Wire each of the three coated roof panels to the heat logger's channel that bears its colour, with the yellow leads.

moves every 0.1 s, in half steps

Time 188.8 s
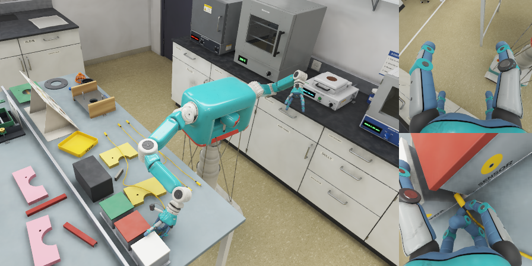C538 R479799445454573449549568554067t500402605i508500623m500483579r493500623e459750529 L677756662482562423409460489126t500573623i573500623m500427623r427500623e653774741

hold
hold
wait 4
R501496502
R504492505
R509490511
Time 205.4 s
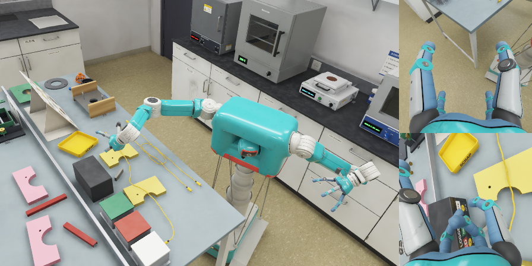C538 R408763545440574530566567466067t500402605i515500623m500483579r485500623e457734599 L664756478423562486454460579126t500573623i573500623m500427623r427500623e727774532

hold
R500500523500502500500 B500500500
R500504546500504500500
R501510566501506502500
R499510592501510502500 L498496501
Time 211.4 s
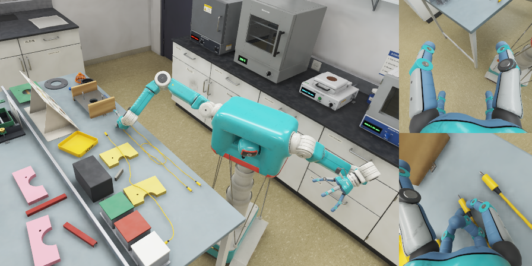C538 R399799641456571555544571445067t500402605i511500624m500483579r488500623e467721651 L664756478423562486454460579126t500573623i573500623m500427623r427500623e727774532

Ri495500498r506500500
Ri493500497r508500499
Ri492500496r508500499
Ri490500495r511500497
Ri488500494r512500495
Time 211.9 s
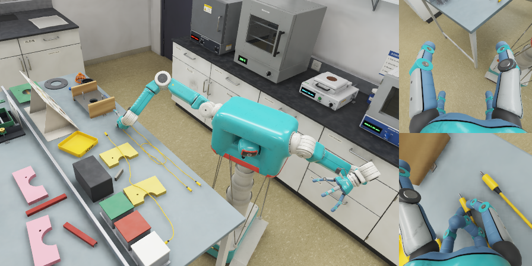C538 R399799640456571555544571444067t500402605i510500624m500483579r490500626e467721651 L664756478423562486454460579126t500573623i573500623m500427623r427500623e727774532

Ri486500493r511500494
hold
hold
R501496502i498500499r501500498
R501492502i497500498r499500498
R500484500i496500497r499500498
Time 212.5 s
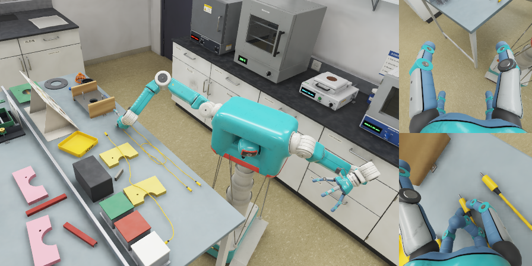C538 R399798641456571555544571445067t500402605i510500624m500483579r488500625e468720651 L664756478423562486454460579126t500573623i573500623m500427623r427500623e727774532

R500478500i495500496r501500497
R503472498i494500496r506500496
R505470493r511500495
R509468488
R512470486
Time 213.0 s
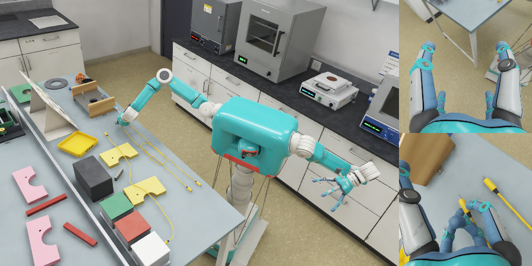C538 R401791639456571555544571444067t500402605i509500622m500483579r489500623e469717652 L664756478423562486454460579126t500573623i573500623m500427623r427500623e727774532

R509480488i499500501r504500500
Ri498500502r506500500
Ri496500501r508500499
Ri494500499r510500497
Ri491500496r511500495
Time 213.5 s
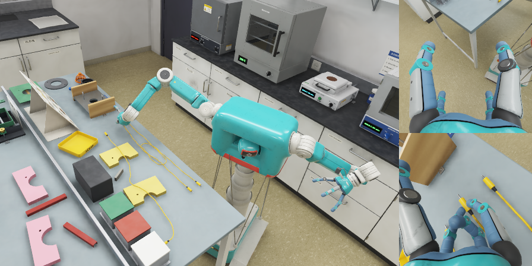C538 R401790638456571555544570444067t500402605i511500626m500483579r492500625e470716653 L664756478423562486454460579126t500573623i573500623m500427623r427500623e727774532

Ri490500494r510500494
Ri496500496r502500497
R500500500i500500499r497500500
R497506500i501500500r496500501
R496514498
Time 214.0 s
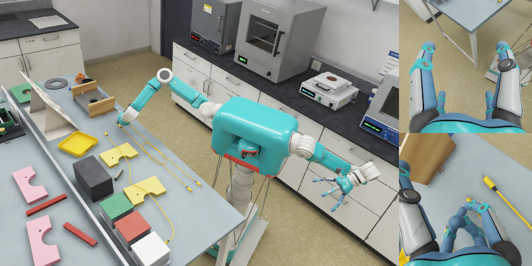C538 R401791638456571555544570444067t500402605i507500623m500483579r494500622e470717652 L664756478423562486454460579126t500573623i573500623m500427623r427500623e727774532

R495518497i501500500r497500501
R495516494
hold
R499500498
hold
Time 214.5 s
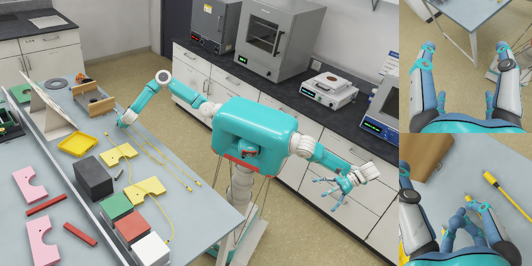C538 R400794637456571555544571444067t500402605i508500623m500483579r492500623e468719651 L664756478423562486454460579126t500573623i573500623m500427623r427500623e727774532

hold
hold
Ri507500500r494500500
hold
Rr494500500
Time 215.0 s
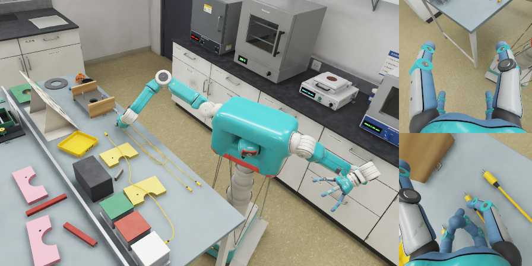C538 R400794637456571555544570444067t500402605i513500623m500483579r487500623e468719651 L664756478423562486454460579126t500573623i573500623m500427623r427500623e727774532

hold
hold
hold
hold
hold
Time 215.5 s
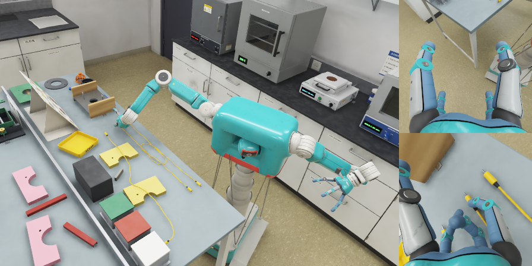C538 R400794637456571555544570444067t500402605i515500623m500483579r485500623e468719651 L664756478423562486454460579126t500573623i573500623m500427623r427500623e727774532

hold
R507512505501498502500
R511524507
R508520507500498500500
hold
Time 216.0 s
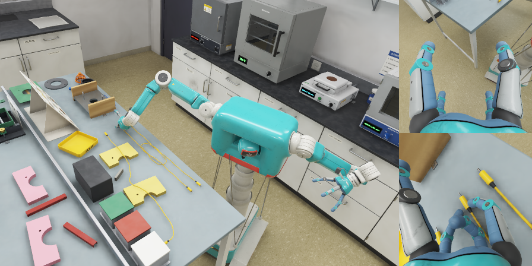C538 R401798637455570555544571445067t500402605i515500623m500483579r485500623e468720651 L664756478423562486454460579126t500573623i573500623m500427623r427500623e727774532

hold
hold
hold
R498500504
R495504507500498500500
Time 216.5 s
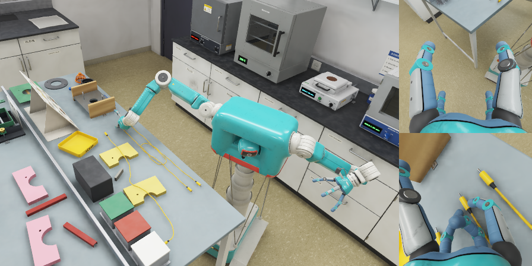C538 R401798638455570555545571445067t500402605i515500623m500483579r485500623e468720651 L664756478423562486454460579126t500573623i573500623m500427623r427500623e727774532

R495506507
R497506505
R498504504
R500502503
hold
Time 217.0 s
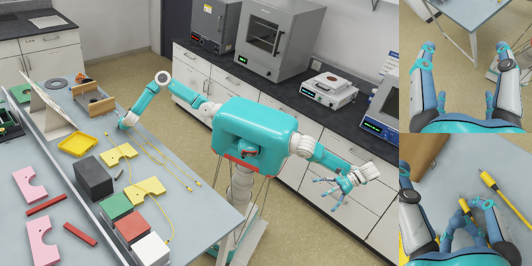C538 R400800639454570554545571446067t500402605i515500623m500483579r485500623e468720651 L664756478423562486454460579126t500573623i573500623m500427623r427500623e727774532

hold
hold
hold
hold
Ri495500500r507500500
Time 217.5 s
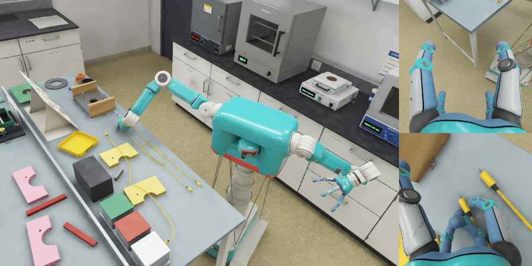C538 R400800639454570554545571446067t500402605i515500623m500483579r485500623e468720651 L664756478423562486454460579126t500573623i573500623m500427623r427500623e727774532

Rr508500500
Rr508500500
Rr508500499
Ri496500500r508500498
Ri494500499r508500497
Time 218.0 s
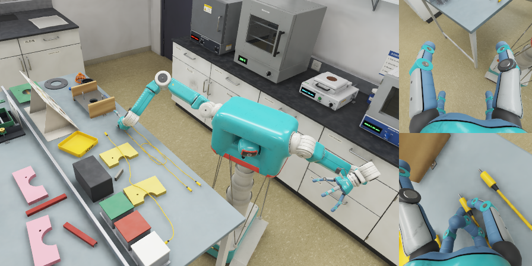C538 R400799639454570554545571446067t500402605i513500625m500483579r492500624e468720651 L664756478423562486454460579126t500573623i573500623m500427623r427500623e727774532

Ri491500498r506500496
Ri489500495r500500498
Ri488500493r495500499
R498500501i491500495r493500500
Ri493500495r496500499
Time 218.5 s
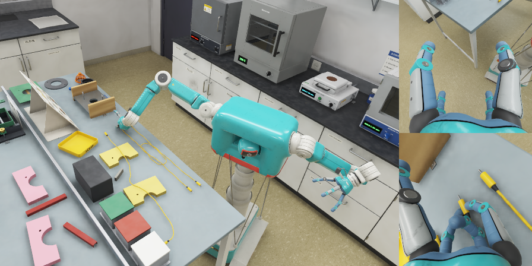C538 R400799639454570554545571446067t500402605i507500622m500483579r485500624e468720651 L664756478423562486454460579126t500573623i573500623m500427623r427500623e727774532

hold
Ri507500502r510500498
Ri512500505r509500500
Ri515500506
Ri512500505
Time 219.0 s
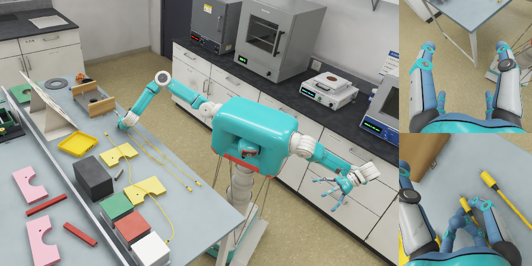C538 R400799639454570554545571446067t500402605i514500625m500483579r490500624e468720651 L664756478423562486454460579126t500573623i573500623m500427623r427500623e727774532

Ri502500501r504500499
Ri496500499r503500499
hold
hold
R500496500i497500500
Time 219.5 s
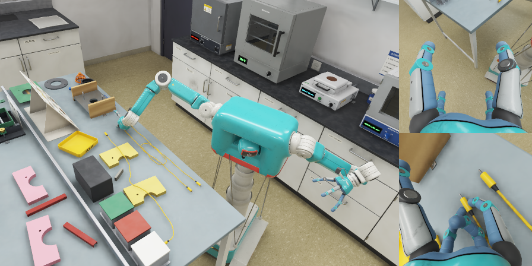C538 R400799639455570555545571446067t500402605i515500625m500483579r493500624e468720651 L664756478422562486454460579126t500573623i573500623m500427623r427500623e727774532

R500492500
R498490501r502500499
hold
R500494500
hold
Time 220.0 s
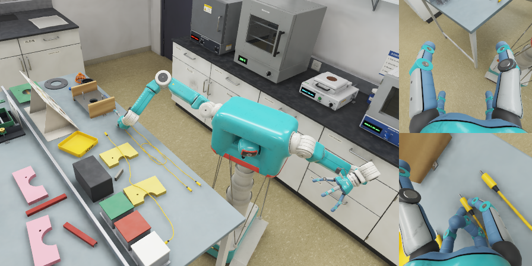C538 R400798639455570554545571446067t500402605i515500626m500483579r493500624e468720651 L664756478423562486454460579126t500573623i573500623m500427623r427500623e727774532

hold
hold
R500492500
R502482499
R505474496
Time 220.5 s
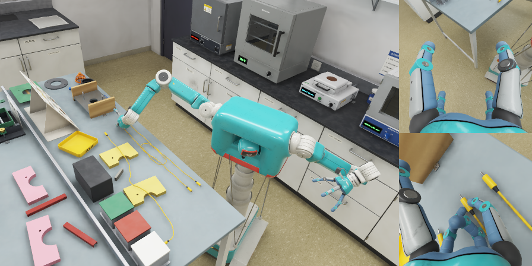C538 R400796639455571554545571446067t500402605i514500626m500483579r493500623e468719652 L664756478423562486454460579126t500573623i573500623m500427623r427500623e727774532

R505474493
R502482496
R502492499
hold
hold
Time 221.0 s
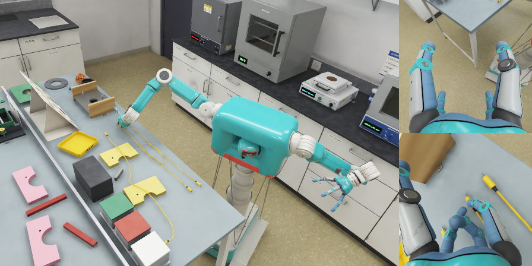C538 R401793638455571554545571446067t500402605i513500626m500483579r494500623e469717652 L664756478423562486454460579126t500573623i573500623m500427623r427500623e727774532

hold
Ri504500499r492500500
hold
Ri503500498r491500500
Ri500500499
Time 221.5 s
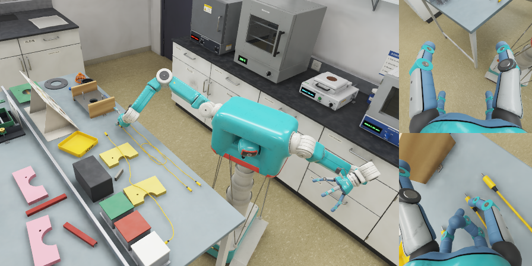C538 R401793638455571554545571446067t500402605i516500624m500483579r487500623e469717652 L664756478423562486454460579126t500573623i573500623m500427623r427500623e727774532

hold
hold
hold
hold
hold
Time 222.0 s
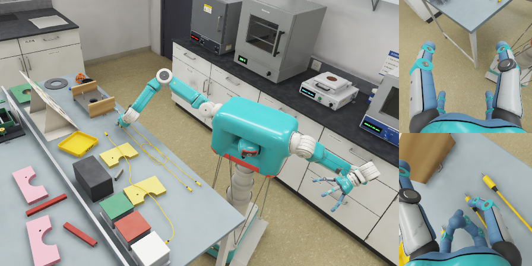C538 R401793638455571554545571446067t500402605i515500624m500483579r485500623e469717652 L664756478423562486454460579126t500573623i573500623m500427623r427500623e727774532

R504508502
R507518502500498500500
R506520501
R503514500500498500500
hold
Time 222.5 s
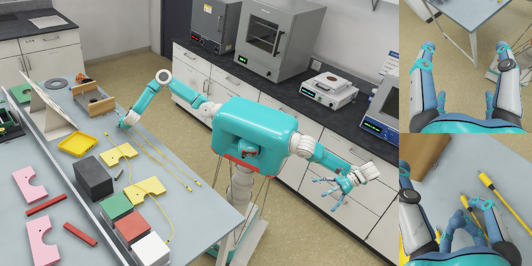C538 R402797638454570554546571446067t500402605i515500624m500483579r485500623e469718652 L664756478423562486454460579126t500573623i573500623m500427623r427500623e727774532

R501500502
hold
hold
hold
R497502505
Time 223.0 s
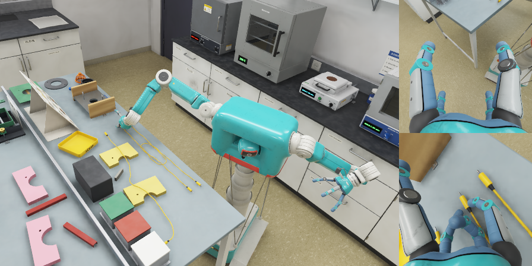C538 R402797638454571554546571446067t500402605i515500624m500483579r485500623e469718652 L664756478423562486454460579126t500573623i573500623m500427623r427500623e727774532

R495504509500502500500
R495506509
R497506505
R497504502
R497502502
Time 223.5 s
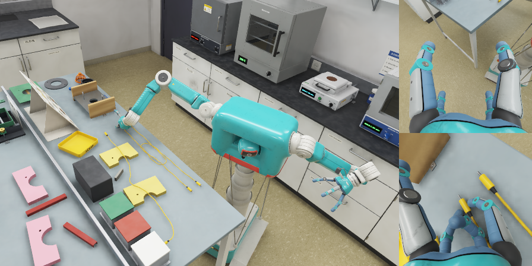C538 R401799640454570554545571446067t500402605i515500624m500483579r485500623e468720652 L664756478423562486454460579126t500573623i573500623m500427623r427500623e727774532

R498500501
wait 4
Ri498500500r502500500
hold
hold
Ri498500500r502500500
